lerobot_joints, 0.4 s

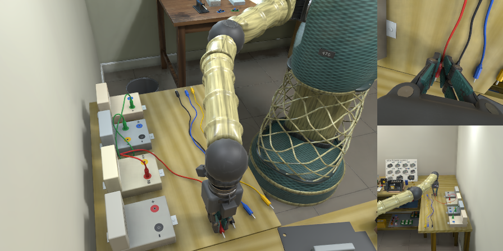R joints 94 6 80 42 99 87 161, 1000 17 18, 0 0 -100, -82 57 0, 11. Torso joints 496. Base. Camera 1343 184 688, -59 -44 -68, -60 80 0
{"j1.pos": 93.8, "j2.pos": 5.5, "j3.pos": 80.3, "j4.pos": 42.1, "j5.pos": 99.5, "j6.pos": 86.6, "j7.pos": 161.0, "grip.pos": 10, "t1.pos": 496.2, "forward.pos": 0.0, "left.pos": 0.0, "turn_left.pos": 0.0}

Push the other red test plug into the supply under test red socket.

{"j1.pos": 94.4, "j2.pos": 5.8, "j3.pos": 80.4, "j4.pos": 42.6, "j5.pos": 99.7, "j6.pos": 87.0, "j7.pos": 161.2, "grip.pos": 0, "t1.pos": 496.4, "forward.pos": 0.0, "left.pos": 0.0, "turn_left.pos": 0.0}
